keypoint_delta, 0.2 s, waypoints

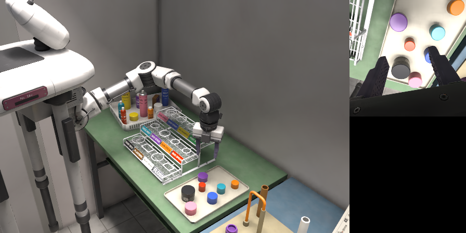R 134 790 1062, 0 100 0, 95 -1 -33, 59. Base. Camera 958, 0 51 86, 100 -1 0

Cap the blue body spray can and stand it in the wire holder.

R511542459499501489504499507
